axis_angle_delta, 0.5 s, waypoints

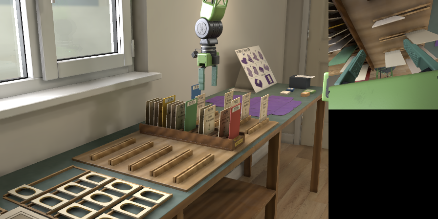R 784 -7 192, 0 0 -100, 22 -98 0, 104. Camera -266 1244 489, 71 -66 -24, -69 -73 -2

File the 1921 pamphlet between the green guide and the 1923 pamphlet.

position: 0.1 -14.9 -3.4; rotation: -0.99 -0.12 -0.05 0.2
